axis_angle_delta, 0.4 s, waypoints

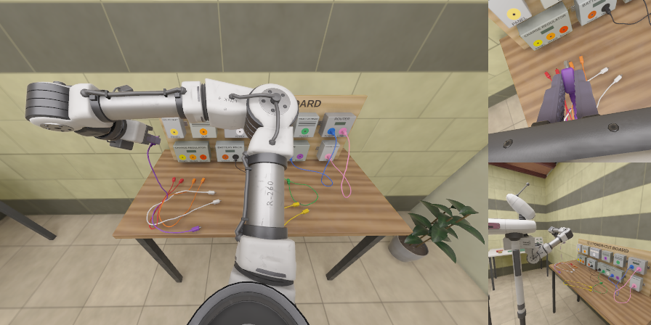R 659 304 1165, 69 -13 -72, -20 -98 -1, 13. Base. Camera 255 5 1434, 76 4 -65, 6 -100 0

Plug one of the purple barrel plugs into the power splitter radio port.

position: 0.2 1.7 6.4; rotation: -0.05 -0.70 0.71 18.3; gripper: 0.0
base: 0.0 0.0 0.0
